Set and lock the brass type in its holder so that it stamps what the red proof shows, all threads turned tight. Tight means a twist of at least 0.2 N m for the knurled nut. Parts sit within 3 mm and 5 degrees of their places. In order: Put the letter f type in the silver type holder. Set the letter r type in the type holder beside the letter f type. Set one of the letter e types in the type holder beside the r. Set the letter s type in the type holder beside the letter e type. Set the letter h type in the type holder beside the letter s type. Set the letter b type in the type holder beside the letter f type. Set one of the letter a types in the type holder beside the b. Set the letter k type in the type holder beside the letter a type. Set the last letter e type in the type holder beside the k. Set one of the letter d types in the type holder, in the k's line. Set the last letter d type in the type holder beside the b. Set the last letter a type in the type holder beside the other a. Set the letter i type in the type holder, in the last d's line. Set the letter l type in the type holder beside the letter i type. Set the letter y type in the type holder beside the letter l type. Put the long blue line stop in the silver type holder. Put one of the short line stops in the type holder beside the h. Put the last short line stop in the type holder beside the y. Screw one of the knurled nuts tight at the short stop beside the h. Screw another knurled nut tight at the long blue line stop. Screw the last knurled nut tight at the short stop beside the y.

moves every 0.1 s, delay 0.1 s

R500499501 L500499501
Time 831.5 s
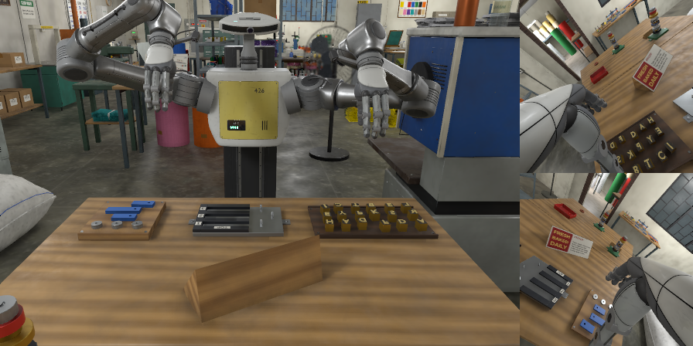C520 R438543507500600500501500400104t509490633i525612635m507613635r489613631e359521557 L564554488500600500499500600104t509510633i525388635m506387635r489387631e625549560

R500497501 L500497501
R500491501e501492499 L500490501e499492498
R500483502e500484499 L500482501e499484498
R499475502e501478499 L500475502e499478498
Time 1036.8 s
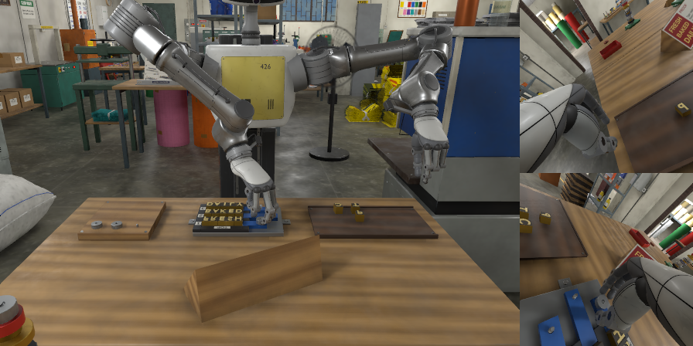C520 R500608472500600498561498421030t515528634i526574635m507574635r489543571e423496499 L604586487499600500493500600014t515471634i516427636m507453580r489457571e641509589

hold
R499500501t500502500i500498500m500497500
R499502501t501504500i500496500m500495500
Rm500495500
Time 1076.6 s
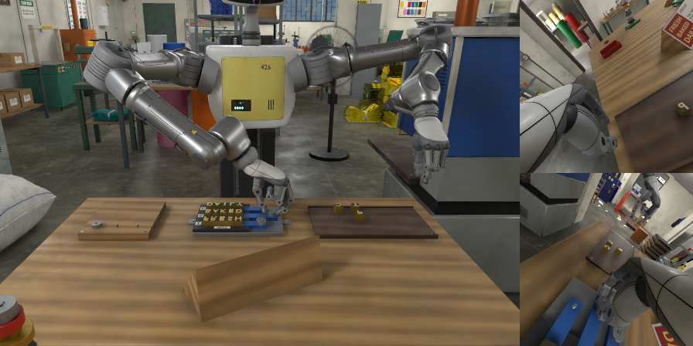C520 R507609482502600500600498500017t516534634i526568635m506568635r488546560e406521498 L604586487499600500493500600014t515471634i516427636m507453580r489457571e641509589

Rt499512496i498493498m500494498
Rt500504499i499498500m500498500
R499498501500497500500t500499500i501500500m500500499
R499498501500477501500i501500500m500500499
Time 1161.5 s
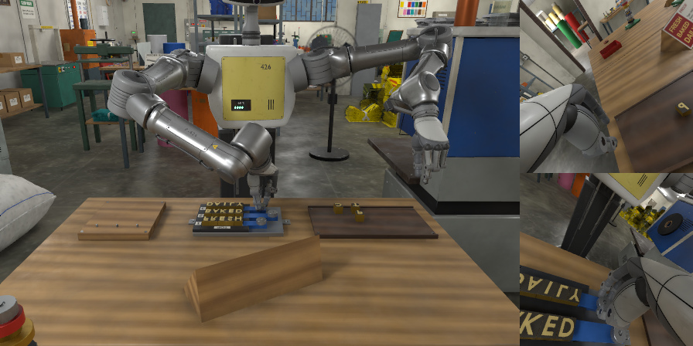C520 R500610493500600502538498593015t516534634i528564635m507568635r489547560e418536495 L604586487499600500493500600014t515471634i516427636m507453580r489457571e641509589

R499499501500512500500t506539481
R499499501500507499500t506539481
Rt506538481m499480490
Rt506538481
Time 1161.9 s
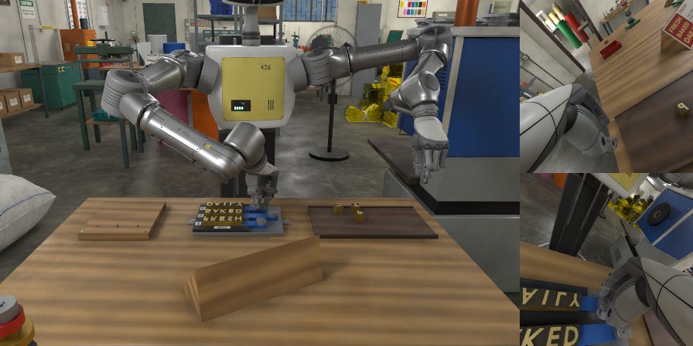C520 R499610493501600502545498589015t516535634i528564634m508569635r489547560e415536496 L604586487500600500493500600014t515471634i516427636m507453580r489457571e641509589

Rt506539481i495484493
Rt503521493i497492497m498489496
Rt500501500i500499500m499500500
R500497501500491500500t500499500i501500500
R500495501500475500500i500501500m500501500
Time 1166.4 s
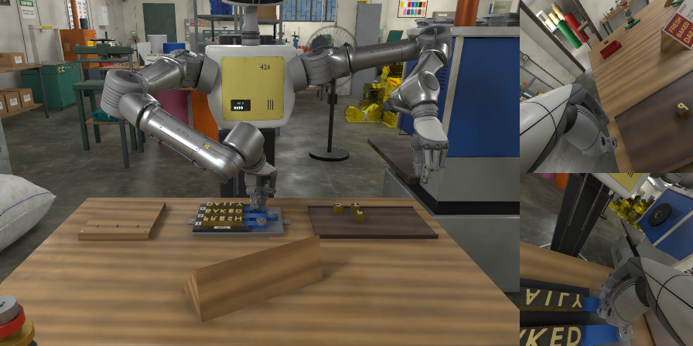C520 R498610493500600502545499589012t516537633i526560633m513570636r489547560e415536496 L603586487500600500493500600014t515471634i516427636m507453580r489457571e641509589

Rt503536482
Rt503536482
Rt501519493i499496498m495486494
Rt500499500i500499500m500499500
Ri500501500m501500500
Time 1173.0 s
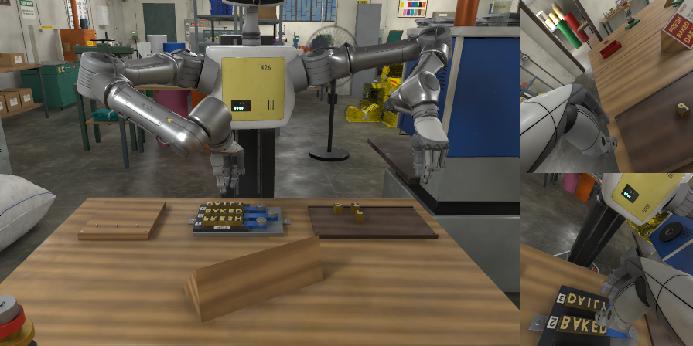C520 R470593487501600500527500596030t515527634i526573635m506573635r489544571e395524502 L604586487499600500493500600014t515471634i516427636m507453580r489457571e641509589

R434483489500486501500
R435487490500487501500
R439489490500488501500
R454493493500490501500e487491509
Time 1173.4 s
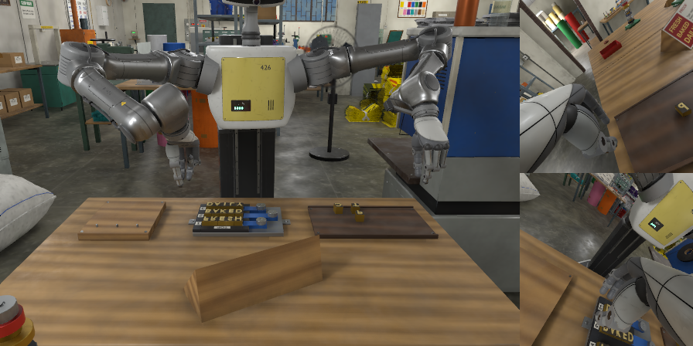C520 R443587482501600499508500600030t515527634i526573635m507574635r489544571e382519509 L604586487499600500493500600014t515471634i516427636m507453580r489457571e641509589

R472496496500494501500
R487498498500497502500
hold
hold
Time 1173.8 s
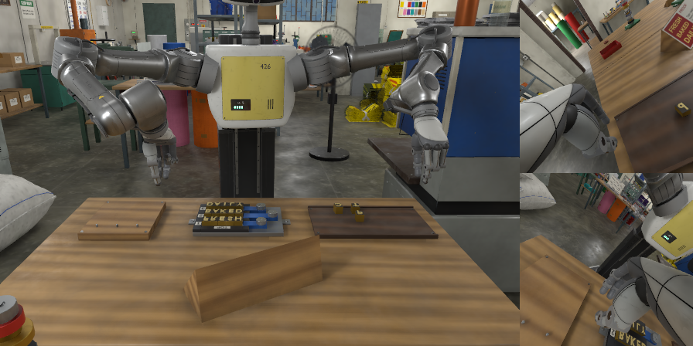C520 R436586481500600500502500600030t515527634i526573635m507574635r489544571e380517511 L604586487500600500493500600014t515471634i516427636m507453580r489457571e641509589

R499499502500500500500
R499499502
hold
hold
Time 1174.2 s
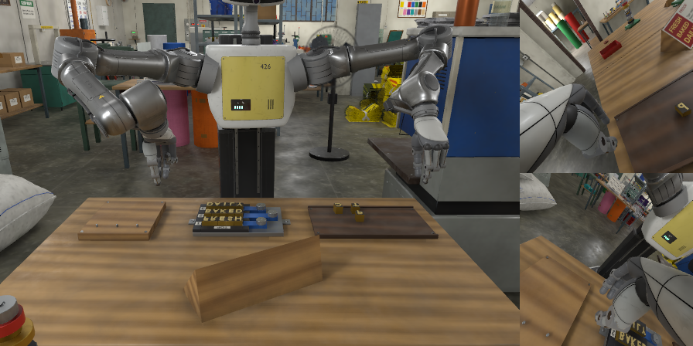C520 R436586481500600500502500600030t515527634i526573635m507574635r489544571e380517511 L603586487500600500493500600014t515471634i516427636m507453580r489457571e641509589

hold
hold
hold
hold
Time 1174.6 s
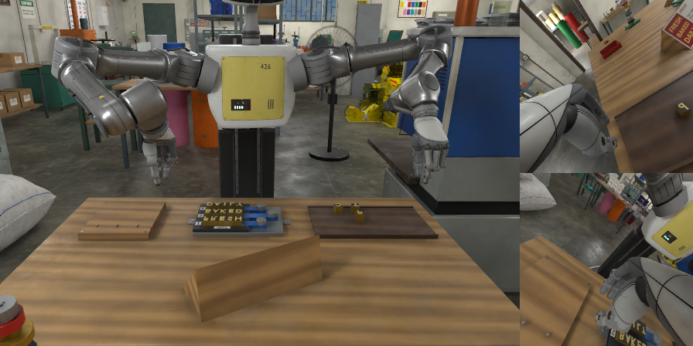C520 R436586481500600500502500600030t515527634i526573635m507574635r489544571e380517511 L604586487500600500493500600014t515471634i516427636m507453580r489457571e641509589

hold
hold
hold
hold
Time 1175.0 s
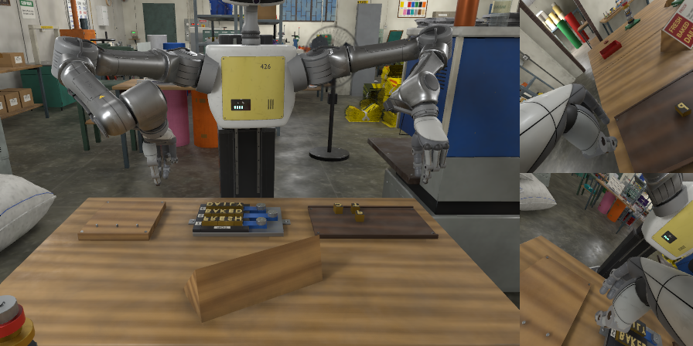C520 R436586481500600500502500600030t515527634i526573635m507574635r489544571e380517511 L604586487500600500493500600014t515471634i516427636m507453580r489457571e641509589

done
